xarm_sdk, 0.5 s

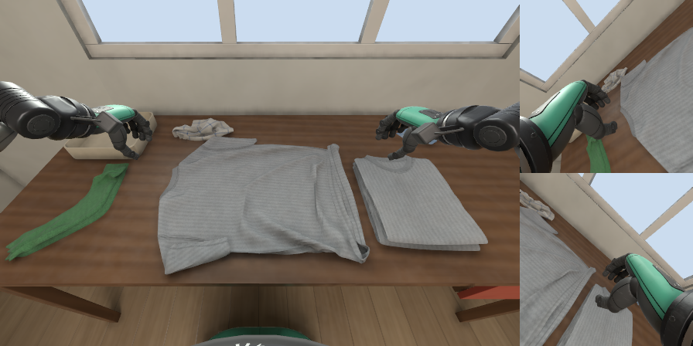R 494 -303 1054, 26 5 -96, 95 16 26, 42, tips 15 18 124, 21 75 125, 4 75 125, -13 75 122, -27 77 110. L 493 282 1055, 17 -2 -98, -97 17 -18, 40, tips 15 -19 124, 21 -74 125, 4 -74 125, -12 -75 121, -27 -76 109. Base. Head 0 45. Camera 106 -2 1384, 67 0 -74, 0 -100 0
right.set_servo_cartesian([494.1, -303.5, 1054.0, 164.7, -0.1, 99.5])
right.set_gripper_position(369)
right.move_thumb(15.0, 18.4, 124.1)
right.move_index(21.1, 75.1, 125.3)
right.move_middle(4.1, 75.0, 125.1)
right.move_ring(-12.6, 75.1, 121.9)
right.move_little(-27.2, 77.1, 109.5)
left.set_servo_cartesian([493.2, 281.8, 1054.8, -169.9, 0.5, -99.9])
left.set_gripper_position(354)
left.move_thumb(15.1, -19.1, 124.2)
left.move_index(21.3, -74.3, 125.4)
left.move_middle(4.2, -74.0, 125.0)
left.move_ring(-12.2, -74.8, 121.5)
left.move_little(-27.2, -76.3, 109.2)
base.move(0.0, 0.0, 0.0)
head.move(0.0, 44.9)

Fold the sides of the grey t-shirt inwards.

right.set_servo_cartesian([491.0, -302.4, 1056.1, 164.5, 0.0, 99.5])
right.set_gripper_position(367)
right.move_thumb(15.0, 18.0, 124.3)
right.move_index(21.0, 74.9, 125.3)
right.move_middle(4.1, 75.7, 124.9)
right.move_ring(-12.6, 75.3, 121.9)
right.move_little(-27.2, 77.2, 109.5)
left.set_servo_cartesian([490.0, 283.0, 1056.1, -169.7, 0.4, -99.9])
left.set_gripper_position(353)
left.move_thumb(15.1, -19.0, 124.1)
left.move_index(21.0, -74.6, 125.1)
left.move_middle(4.1, -74.3, 124.8)
left.move_little(-27.1, -76.3, 109.2)
base.move(10.1, -5.1, -0.1)
